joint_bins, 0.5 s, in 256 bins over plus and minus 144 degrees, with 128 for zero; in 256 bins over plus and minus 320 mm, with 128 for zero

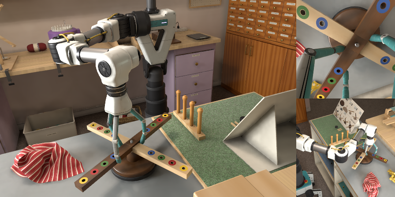R joints 89 53 -83 89 87 -94 3, 641 -369 93, -1 0 -100, 84 53 -1, 80, tips 0 -9 200, 56 33 199, -56 33 200. Torso joints 317. Base. Camera 1261 -475 588, -85 28 -46, 34 94 -6

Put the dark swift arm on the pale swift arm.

128 128 128 128 128 128 128 94 128 128 128 128 128 128 128 128 128 128 128 128 128
